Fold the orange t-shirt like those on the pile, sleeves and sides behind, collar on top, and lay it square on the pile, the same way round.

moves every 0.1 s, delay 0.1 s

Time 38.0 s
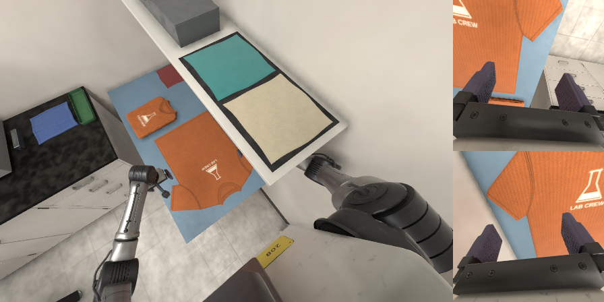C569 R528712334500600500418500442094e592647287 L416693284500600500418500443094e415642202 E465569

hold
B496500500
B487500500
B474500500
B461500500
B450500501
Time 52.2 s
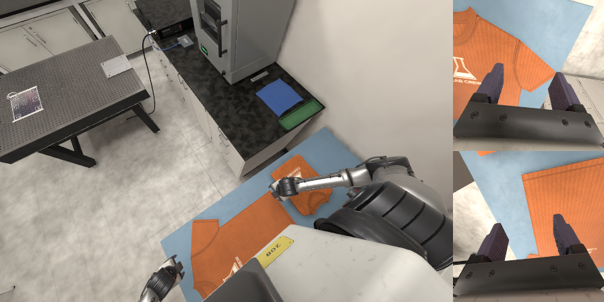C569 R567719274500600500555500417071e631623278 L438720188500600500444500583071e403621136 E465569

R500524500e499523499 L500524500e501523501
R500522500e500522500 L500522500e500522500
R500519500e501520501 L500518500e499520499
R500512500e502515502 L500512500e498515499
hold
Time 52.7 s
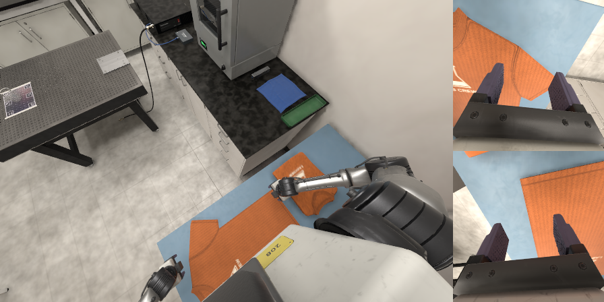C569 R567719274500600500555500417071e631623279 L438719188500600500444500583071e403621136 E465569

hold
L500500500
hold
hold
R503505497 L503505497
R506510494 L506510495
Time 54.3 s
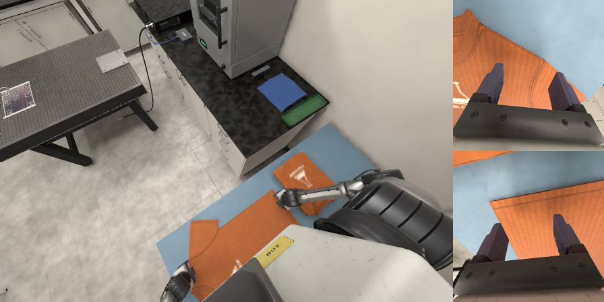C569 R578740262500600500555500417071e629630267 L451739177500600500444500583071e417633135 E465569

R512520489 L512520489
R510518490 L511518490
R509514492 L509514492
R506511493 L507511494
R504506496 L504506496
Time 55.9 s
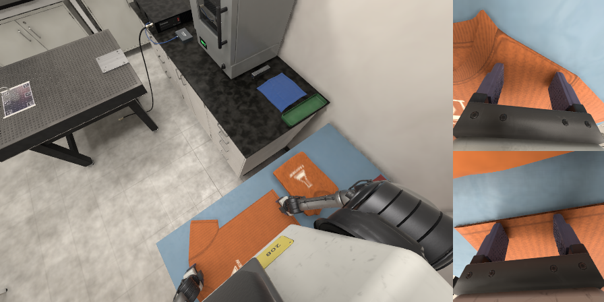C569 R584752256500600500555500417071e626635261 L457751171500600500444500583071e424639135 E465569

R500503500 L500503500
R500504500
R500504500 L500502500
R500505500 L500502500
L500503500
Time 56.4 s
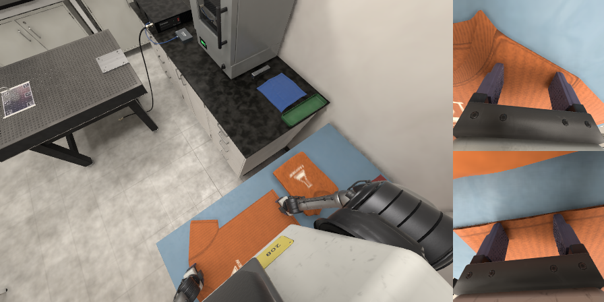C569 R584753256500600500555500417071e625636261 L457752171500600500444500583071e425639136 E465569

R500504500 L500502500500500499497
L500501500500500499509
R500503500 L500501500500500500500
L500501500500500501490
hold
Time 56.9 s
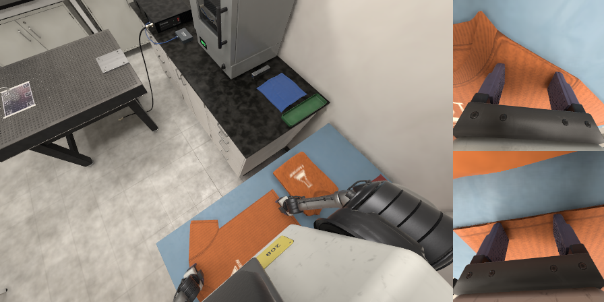C569 R584752256500600500555500417071e625636261 L458752171500600500444500583070e425640136 E465569

hold
L500501500500500500504
hold
hold
hold
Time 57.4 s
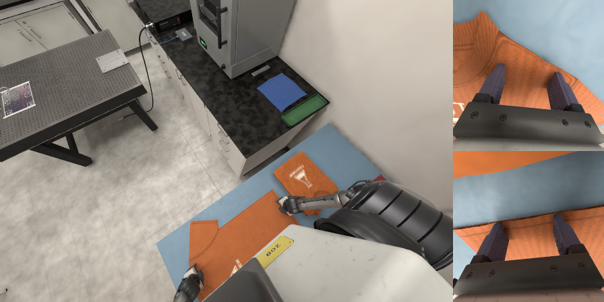C569 R584752256500600500555500417071e625636261 L458752171500600500444500583070e425640136 E465569

hold
R500504500500500500494 L499501500500500500490
L499502500500500500490
R500503500 L499502500500500500490
L500501500500500500490
hold
L500502500
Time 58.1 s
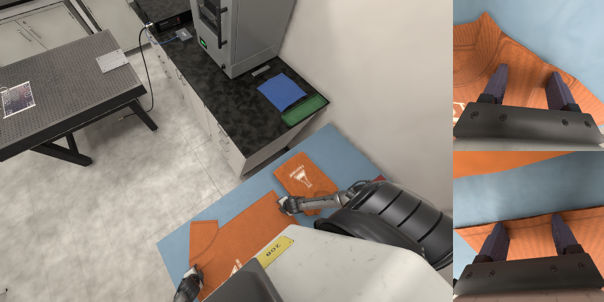C569 R584752256500600500555500417066e625636261 L458752171500600500444500583060e425640136 E465569

hold
hold
R500504500500500500494 L499502500500500500495
hold
R500503500500500500493
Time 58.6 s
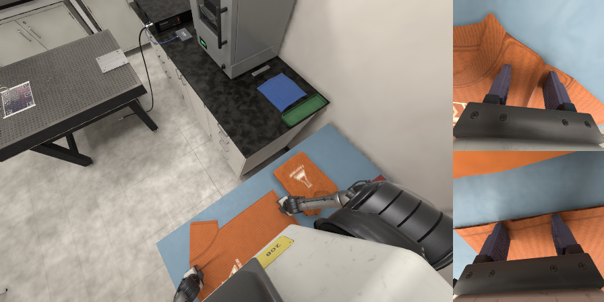C569 R584752256500600500555500417066e625636261 L458752171501600500444500583051e425640136 E465569

R500503500500500500504
hold
hold
R500504500500500501494 L499502500500500501495
hold
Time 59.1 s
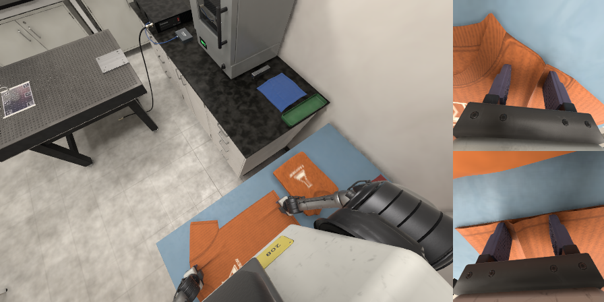C569 R584752256500600500555500417060e625636261 L458752171500600500444500583051e425640136 E465569

hold
hold
R500503500
R500503500500500500500
R500504500500500500494 L499502499500500500495
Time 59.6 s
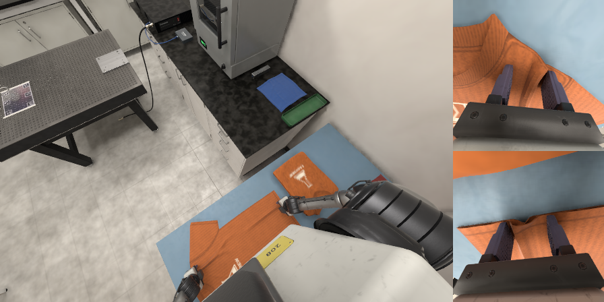C569 R585752256500600500555500417054e625636261 L458752171500600500444500583046e425640136 E465569

hold
R500503500500500500497 L499502500500500500497
hold
R499504500500500500496 L499502500500500500497
hold
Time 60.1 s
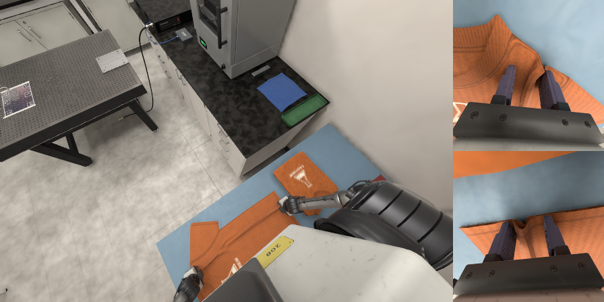C569 R585752256500600500556500417042e625636261 L458752171501600500444500583037e425640136 E465569

R500503500500500500497 L499502499500500501497
hold
R500504500500500500496 L500502500500500500497
hold
L499502500500500500497
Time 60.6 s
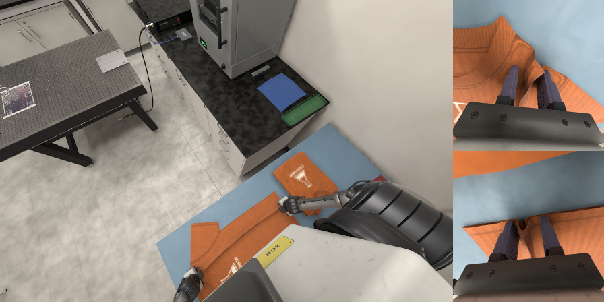C569 R584752256500600500556500417036e625636261 L458752171501600500444500583031e425640136 E465569

hold
R500503500500500501494 L499502500500500501497
hold
R500504500500500500497
hold
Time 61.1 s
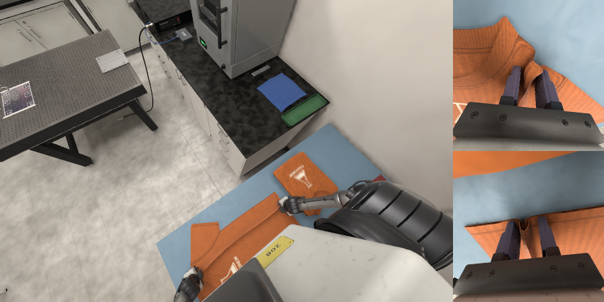C569 R584752256500600500556500417028e625636261 L458752171500600500444500583026e425640136 E465569

R500504500500500500496 L499503500500500500495
hold
R500503500500500500497 L499502500500500500497
hold
R500504500500500500496 L499502500500500500496
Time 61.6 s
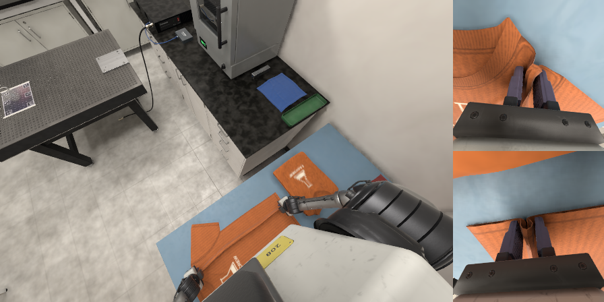C569 R584752256500600500556500417022e625636261 L458752171501600500444500583019e425640136 E465569

hold
R500504500500500500497
hold
R500503500499500500495 L499503499500500501495
hold
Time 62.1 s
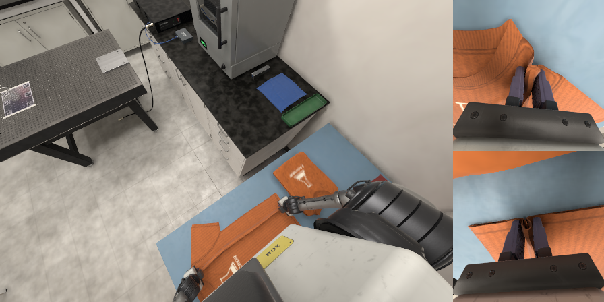C569 R585752256500600500556500417013e625636261 L458752171500600500444500583012e425640136 E465569

R500504501 L500502499499500500497
hold
R500504500501500500496 L499502500500500500497
hold
R500504500500500501497
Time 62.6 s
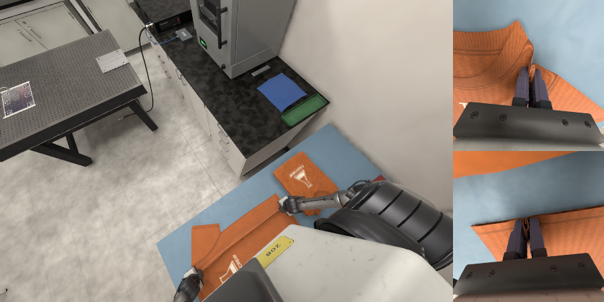C569 R584752256500600500556500417009e625636261 L458752171501600500444500583005e425640136 E465569

L499503500
hold
R500503500 L499502500500500501490
hold
R500504500500500500490
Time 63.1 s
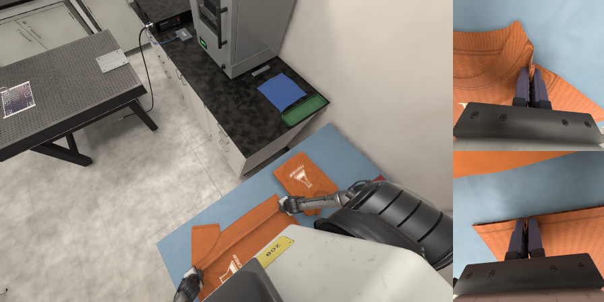C569 R584752256500600500556500417005e625636261 L458752171500600500444500583005e425640136 E465569

hold
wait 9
R501499498499500499500 L500498498499500499500
R503494497498500499500 L501492496498500499500
R504488496497500498500 L502487495497500499500
R504483495497500498500 L503483495497500498500
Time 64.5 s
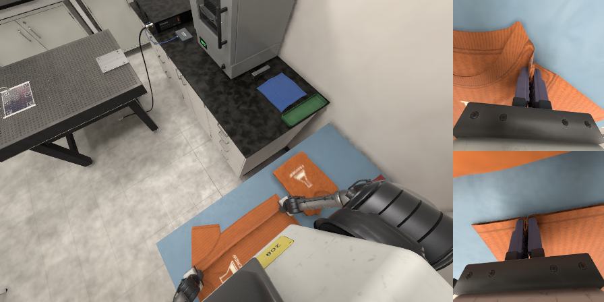C569 R585751255501600498556498417005e627634263 L458750170501600498444502583005e423638135 E465569

R504481495496499498500 L503481495497500497500
R504479495496499497500 L503479494496500497500
R504477495494500496500 L504477495494500497500
R504475494493500495500 L503475495493500496500
R504474495492500495500 L503474495492500494500
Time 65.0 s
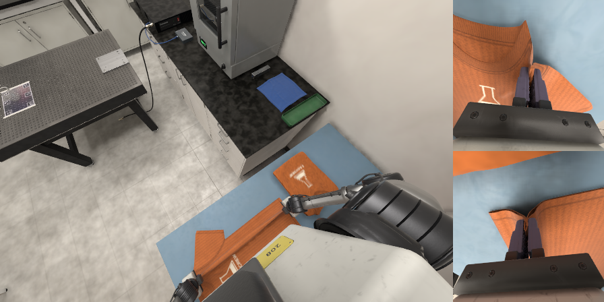C569 R587739253507599490556488418005e632627268 L460739167506599490445511582004e417632133 E465569

R504474495492500495500 L503474495492500494500
R503474495492500495500 L503474495491500494500
R503475495492500494500 L504475495491500494500
R503476496492500494500 L502476496492501495500
R503477497492500495500 L502477496493500495500
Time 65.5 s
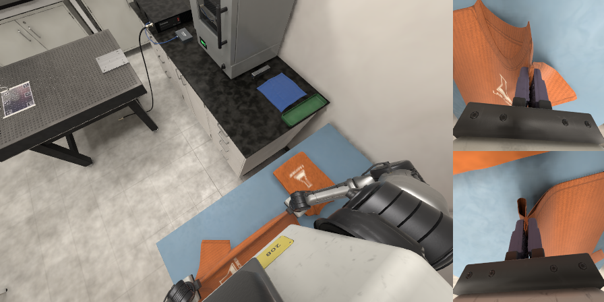C569 R589726250516596476554471421005e635620276 L462725165516596476447529579004e410626133 E465569

R503478497493500496500 L502478496493500496500
R502481498494500496500 L502481497494500496500
R501484498495500496500 L501484498495500496500
R501487499496500497500 L501487499496500497500
R500493499497500498500 L500492499
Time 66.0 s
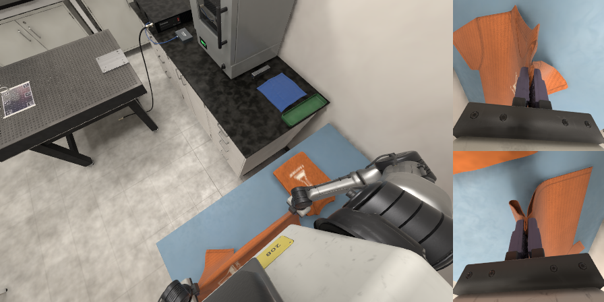C569 R590715248523591466551459424005e636616280 L462715163523591466449541576004e406622133 E465569

R501498500
R500500500 L500500500499500500500
L500501500
hold
hold
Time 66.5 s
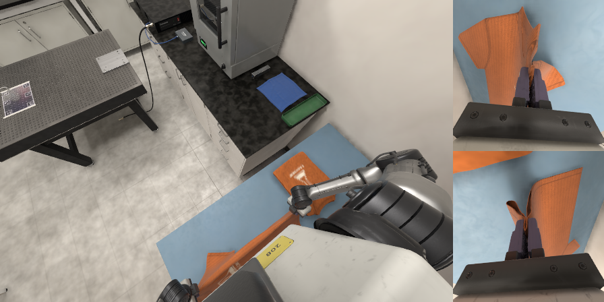C569 R590714248524590464551457425005e636615281 L463714163523591465450542575004e406622133 E465569

hold
hold
R501495500499500499500 L500495499499500499500
R501489499498500499500 L500489499498500499500
R501483499497500498500 L501483499497500498500
R501480498497500497500 L502480499496500497500
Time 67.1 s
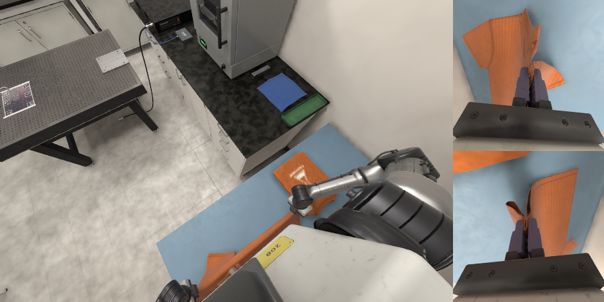C569 R590710248525589462550455426005e636613282 L463710163525589463450545574004e405621133 E465569

R501478499496500497500 L501478498496500497500
R501477499496500497500 L500478498496500497500
R501478499496500497500 L501478498496500497500
R501479498496500498500 L502479498496500498500
R501482498497500498500 L502482499497500498500
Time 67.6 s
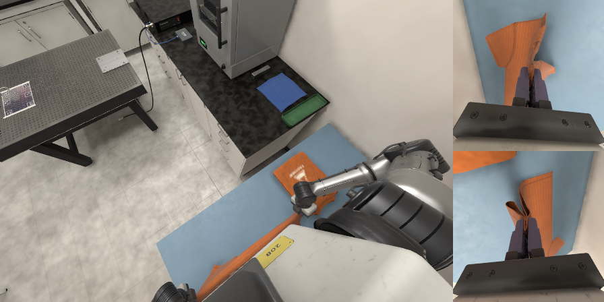C569 R591698247529585457548448429005e638607286 L463698162529585457452552571004e401616132 E465569

R501486499498500498500 L501487499497500498500
R500492499 L500493499
hold
R501500500499500500500 L500499500
hold
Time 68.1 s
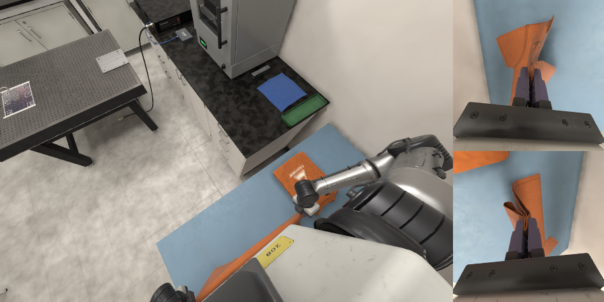C569 R591694247530584455547446430005e638605287 L464694162530584455453554570004e400614132 E465569

hold
hold
hold
hold
hold
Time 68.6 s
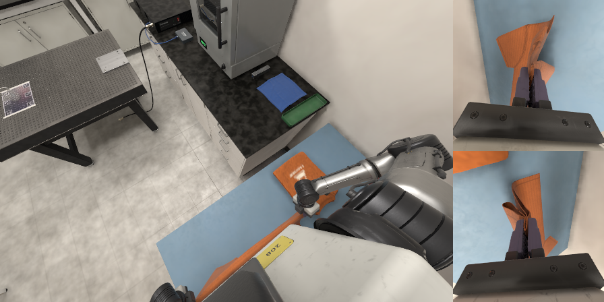C569 R591694247530584455547446430005e638605288 L464694162530584455453554570004e400614132 E465569

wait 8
R497501504 L497502504
R494503509 L494504508
R492505512 L492505512
R492506513 L492506513
R491507513 L491507513
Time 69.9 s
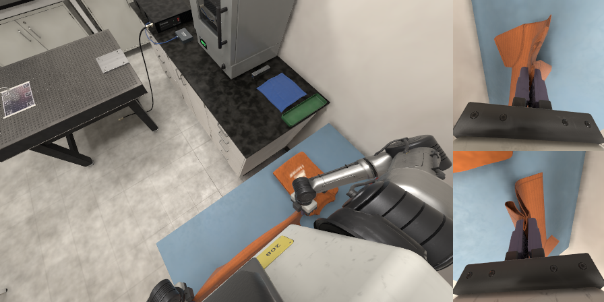C569 R589696251530584455547446430005e637607288 L461696165530584455453555570004e400616134 E465569

R490508514 L490508514
R490510514500501499500 L490509514
R491511514 L491511514499500499500
R491512514499500499500 L491512514
R490513515 L490514515
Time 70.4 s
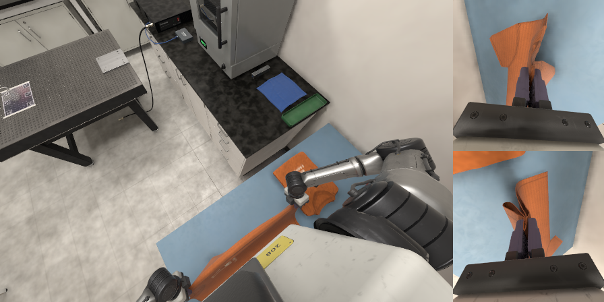C569 R584701258531584454546445430005e633613288 L456701172531583454454555569004e400620139 E465569

R490515515 L489515515
R490517515499500500500 L490516515499500500500
R490518515 L490518515
R490519516 L490519515499500499500
R490520515500500499500 L490520515
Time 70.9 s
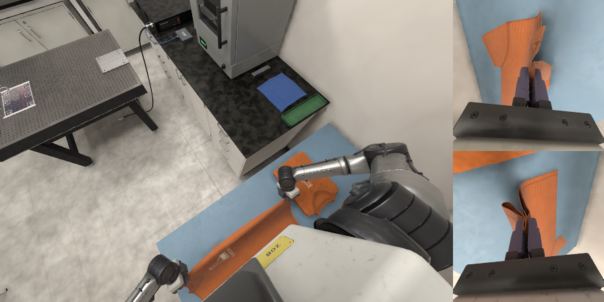C569 R578710266531583453546444431005e627621288 L451710180531583453454556569004e402626145 E465569

R490521515499500499500 L490520515
R490521515 L490521515499500500500
R490521516 L489521516
R490521516500500499500 L489521516
R489520516499500499500 L489520516499500499500
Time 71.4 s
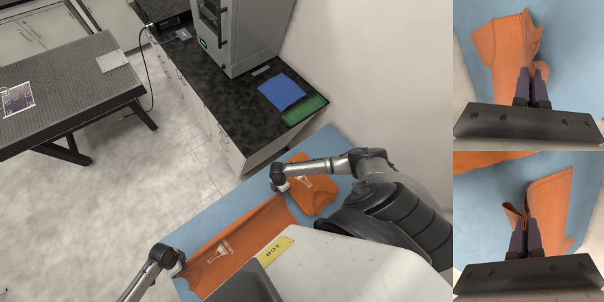C569 R573721274532582452545443432005e618630288 L446721188532582452454558568004e405633153 E465569

R489520515 L489520516
R489519516 L489519516
R490518516499500499500 L489519516499500500500
R489518517 L489518516
R489517517499500499500 L489517517499500499500
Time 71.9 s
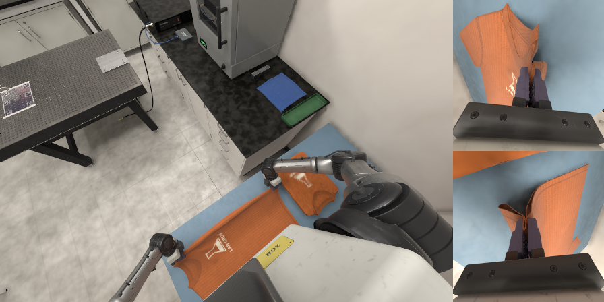C569 R568731282533580450544440433005e607638289 L440731197533580451455559567004e409639163 E465569

R490516516 L489516516499500499500
R490515515499499499500 L489515515
R490514515 L490514515499500500500
R490513515499500499500 L490513515498500499500
R490513515499500499500 L490512515
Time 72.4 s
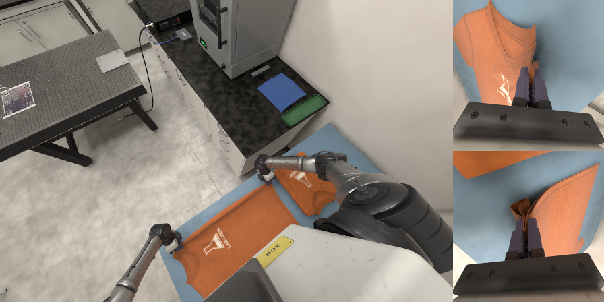C569 R562739290534579449544439434005e595644290 L435739205534579449456561565004e413644174 E465569

R491511514499500499500 L491511514
R491510513499500499500 L491510512499500500500
R492509513499500499500 L492510512498500499500
R492508512499500499500 L492508513
R493507511 L492507511
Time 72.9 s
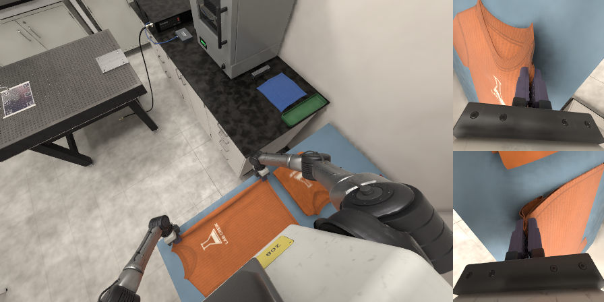C569 R557745297535577447543436436005e583647291 L430745212536577447457564564004e418647185 E465569

R494507509499500499500 L493506508499501500500
R496504506 L496504505
hold
hold
hold
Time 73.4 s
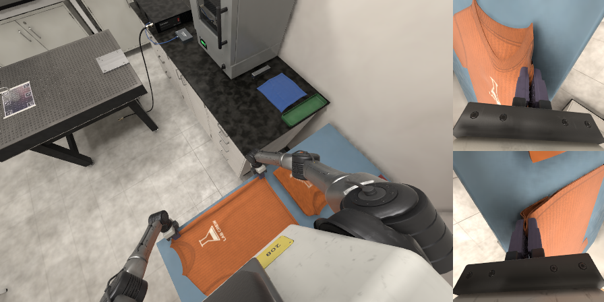C569 R555747301536576446542436436005e577648292 L428747215536576446457564564004e420648190 E465569

hold
hold
hold
R500500500500500500529 L500500500500500500529
hold
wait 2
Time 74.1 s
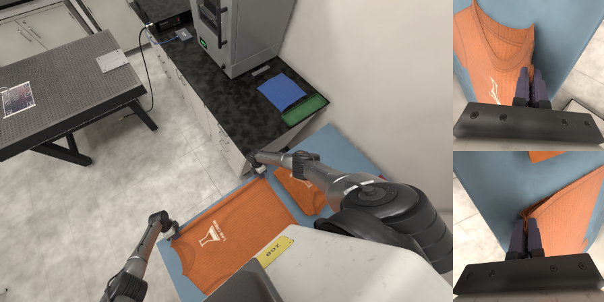C569 R555747300536577447542436436009e577648292 L428747215536577446457564564006e420648190 E465569

hold
hold
hold
hold
R498498502 L498498503
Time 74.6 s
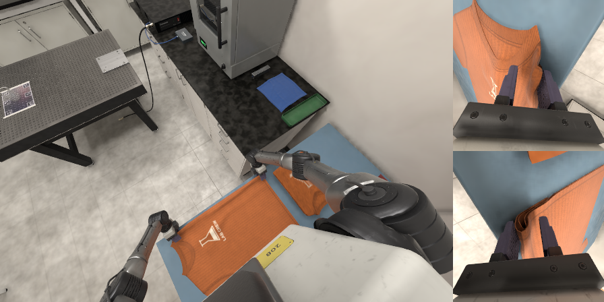C569 R555747301536576446542436436034e577648292 L428747215536577446457564564033e420648190 E465569

R494495507 L495495508
R491491512 L492491513
R490488514 L491487515
R492485512 L492485512
R494483509 L494483509
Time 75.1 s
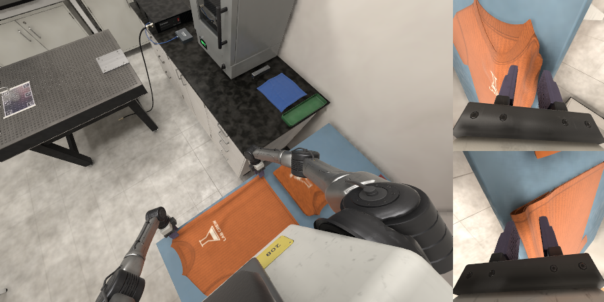C569 R552742306536577447542436436034e577646295 L424742220535577446457564564033e417646192 E465569

R496482505501500501500 L496482506502499501500
R499482502504500503500 L498481502504500502500e481490481
R500482500505500504500 L501483498505500503500e482489479
R502484498504500503500 L502485498505500503500
R501489498503500502500 L502489498
